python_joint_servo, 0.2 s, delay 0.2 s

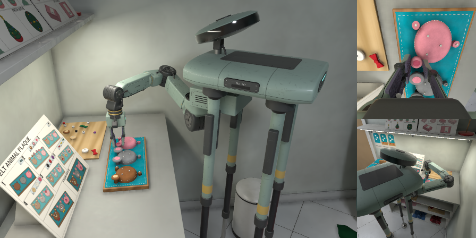R joints 37 105 -80 124 -71 90 -40, 563 180 61, -1 0 -100, -78 -62 1, 28. Torso joints 602. Base. Camera -307 1060 752, 47 -77 -43, -85 -52 1
arm.servo_j([0.640, 1.836, -1.398, 2.170, -1.248, 1.564, -0.689])
arm.gripper.move(0.028)
torso.move(0.602)
base.move(0.000, 0.000, 0.000)

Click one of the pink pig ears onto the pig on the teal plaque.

arm.servo_j([0.642, 1.837, -1.399, 2.176, -1.257, 1.560, -0.685])
arm.gripper.move(0.043)
